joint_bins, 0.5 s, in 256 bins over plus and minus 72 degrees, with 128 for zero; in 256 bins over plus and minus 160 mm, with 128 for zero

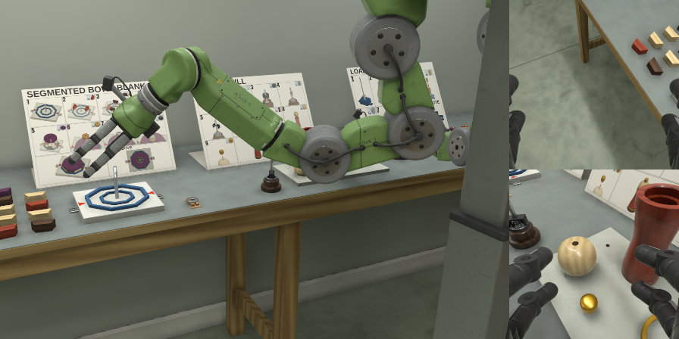R joints 18 -18 52 58 87 -81 36, 599 -146 76, 63 67 -40, 73 -68 0, 70, tips 18 -43 146, 18 43 147, -18 43 146, -18 -43 146. L joints 53 -24 82 69 27 -95 120, 406 636 255, 43 61 -67, 82 -58 0, 126, tips 18 74 147, 18 -74 147, -18 -74 147, -18 74 147. Torso joints 705. Base. Camera -634 949 603, 78 -52 -34, -55 -83 2

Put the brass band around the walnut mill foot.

144 149 111 110 148 123 109 142 128 128 128 128 128 128 128 128 128 128 128 128 128 128 128 128 128 128 128 255 128 128 128 128 128 128 128 128 128 128 128 128 128 128 128 128
